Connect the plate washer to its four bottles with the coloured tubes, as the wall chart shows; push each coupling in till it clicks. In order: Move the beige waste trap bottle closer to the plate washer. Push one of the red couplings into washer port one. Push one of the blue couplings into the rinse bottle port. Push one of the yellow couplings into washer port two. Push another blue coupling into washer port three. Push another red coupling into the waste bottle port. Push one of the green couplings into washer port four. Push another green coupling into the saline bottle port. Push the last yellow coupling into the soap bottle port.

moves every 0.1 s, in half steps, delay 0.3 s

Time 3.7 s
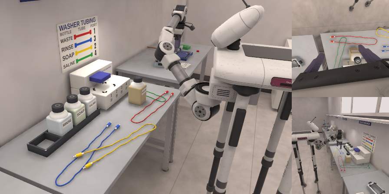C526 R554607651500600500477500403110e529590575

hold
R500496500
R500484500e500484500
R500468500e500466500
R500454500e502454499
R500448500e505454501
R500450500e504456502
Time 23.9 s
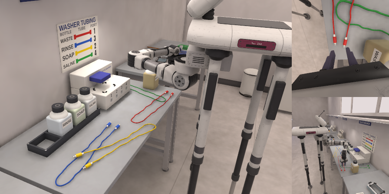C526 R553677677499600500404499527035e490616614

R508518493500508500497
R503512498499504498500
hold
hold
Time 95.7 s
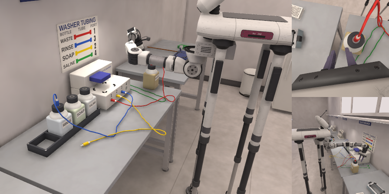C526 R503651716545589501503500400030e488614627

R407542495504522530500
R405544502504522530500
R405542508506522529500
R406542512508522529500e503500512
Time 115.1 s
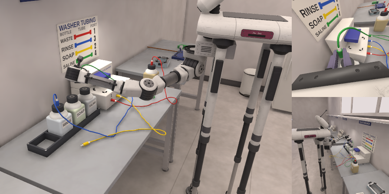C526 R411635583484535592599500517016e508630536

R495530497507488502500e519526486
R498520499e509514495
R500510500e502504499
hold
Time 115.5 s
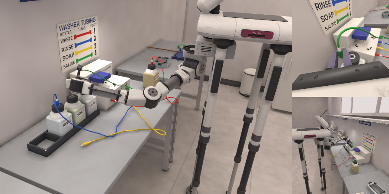C526 R409642580473528592596500528016e513638533

hold
hold
hold
hold
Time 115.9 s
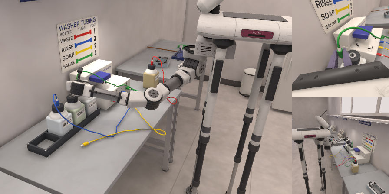C526 R409642580473528592596500528016e514638533

R500500500
R503500503
R509502510
R520506519
R531508529
R534508534
R526510528
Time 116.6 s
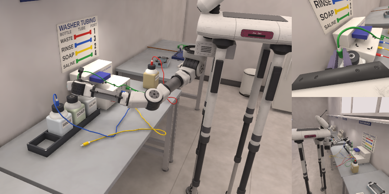C526 R411643583473528592596500528016e516640531

R517514516
R508516506
R502516499501500498500
R500518500
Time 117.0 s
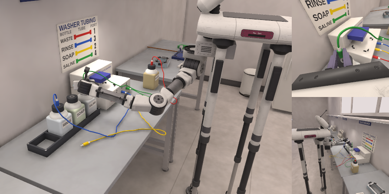C526 R416645588473529592596500528016e521645529

R500522500500500500500
R500524500
R500528500
R500526500
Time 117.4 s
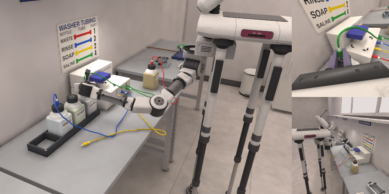C526 R417648588473528592596500528016e521647530

R500526500
hold
R500516500
R500510500e501492496
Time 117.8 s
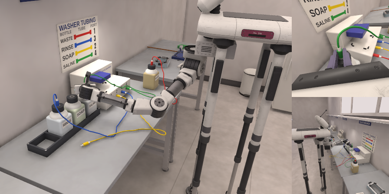C526 R417651588473527592596500528016e521649530

R500504500e500488494
hold
hold
hold
hold
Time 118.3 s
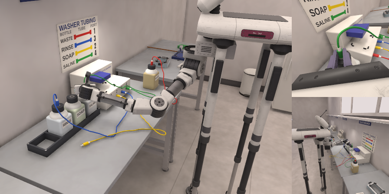C526 R417651588473527592596500528016e521648530

hold
R500504500498500499512
hold
hold
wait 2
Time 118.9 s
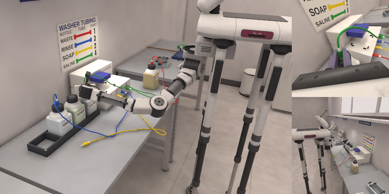C526 R417651588473528592596500528016e521648530

R500500500500500500500
R501498498
R502498493
R504494484
R508492471
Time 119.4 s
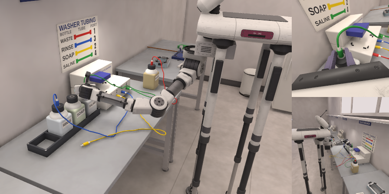C526 R417651588473528592596500528028e522648530

R512488461498502499500
R514486454493504498500
R517488450489508497500
R519490449482512497500
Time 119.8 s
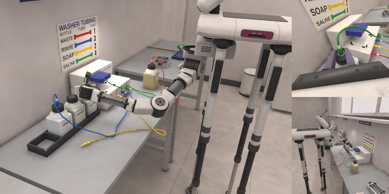C526 R418649583474529592596500528028e523647528

R518492453476516494500
R519492457469518494500e480432495
R520492459467520495503e479430500
R519492457468520497500e476438505
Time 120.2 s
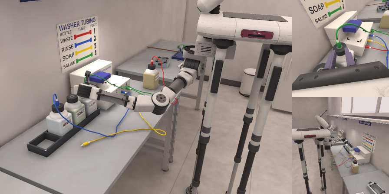C526 R422647572482541589598500520028e522638526

R519496455466520497500e481444507
R519496455466520499500e483446507
R519498455466522499500e488448510
R518502453467520501500
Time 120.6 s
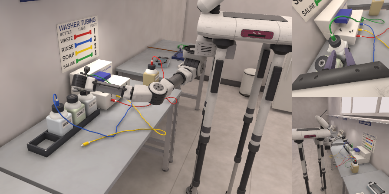C526 R426646563495561579600500506031e517625526

R518502451467520501500
R518504451468520503500
R518504451466520505500
R518506451466520505500
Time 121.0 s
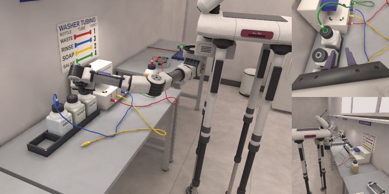C526 R430646553506578562600500491031e515616528

R515504450467520507503
R515506450467520509500e513470488
R514508453469520509500e523472487
R511514457470520511500
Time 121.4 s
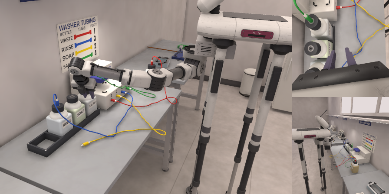C526 R434647543510591540597500477031e516610527

R510522462470520511500
R507528467468520513500
R506536469468520513500
R505538472471520514500
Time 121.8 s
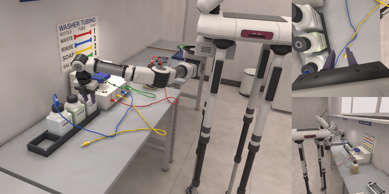C526 R437649534507598517593500462034e521605524

R503540474473520516500
R503538474474520518500e537502477
R501538475472520518500e538500479
R501536475472520520500e540506479
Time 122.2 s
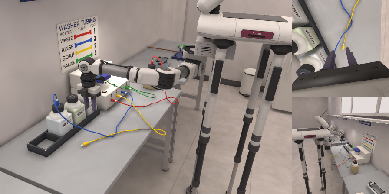C526 R438657528498600495586499449034e528606519

R502538477474520520500e540508480
R501538475475520522500
R499536475475520522500
R499536475477520523500
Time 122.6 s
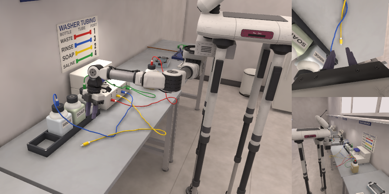C526 R438665522482596477578499437034e536607515

R500536477479520522500
R500536479480518524500
R501536483482516524500
R501534487486514518500e534526488
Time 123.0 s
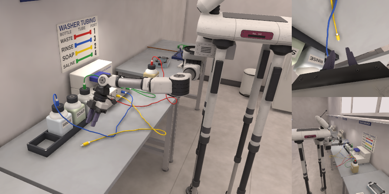C526 R438673517463586465568499426034e545611511

R499528490491510513500e521518494
R500520494494506508500
R501516498
hold
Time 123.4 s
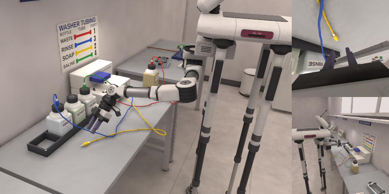C526 R438681514447575461560500420034e552616509

hold
hold
hold
hold
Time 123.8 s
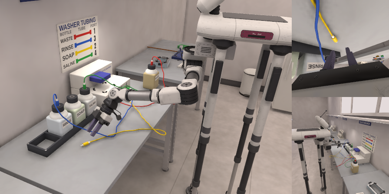C526 R438682514447575460559500419034e553618509

R494514502500498500500
R487530504500494500500
R477550506500490500500
R472562506501488502500e459542516
R476558503501490502500e465538516
R483546499e478526510
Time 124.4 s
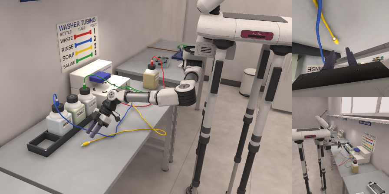C526 R435687514448575458562500422034e549622510

R491532496
R495520495
R497508497
hold
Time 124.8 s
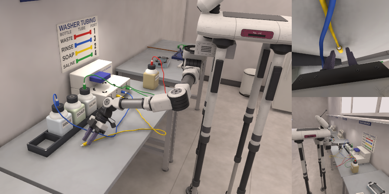C526 R431698514450574456566500425034e543629512

R500502500
R500502500500500500466
hold
hold
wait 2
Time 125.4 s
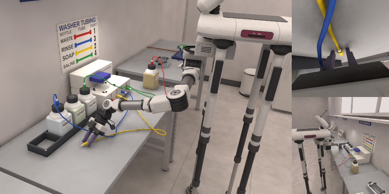C526 R431699514450574456566500425033e543629513

hold
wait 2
R498494501
R498486501500500500500
R500470500499498498500
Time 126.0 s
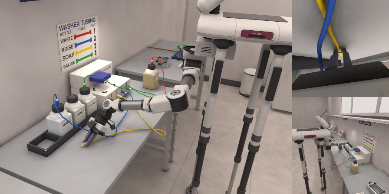C526 R431699514450574456566500425016e543629513

R502458499503496497500
R502448499507490494500
R504446499509484489500e486458502
R504448501513478486500
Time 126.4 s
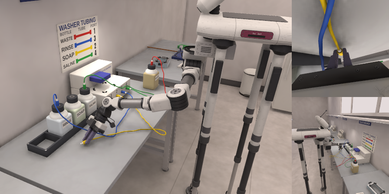C526 R431693514451575456567500425016e543627512

R506450500517474485500
R507454502519472484500
R505454503519470484500
R505456503521470486500
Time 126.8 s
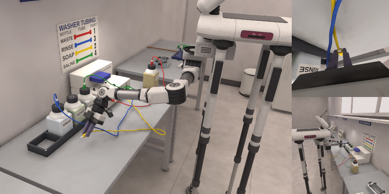C526 R432682514464583457577500436016e539619513

R505454503522472488500e473476514
R505454503522472488500
R505452505522470490500
R505456505523470492500
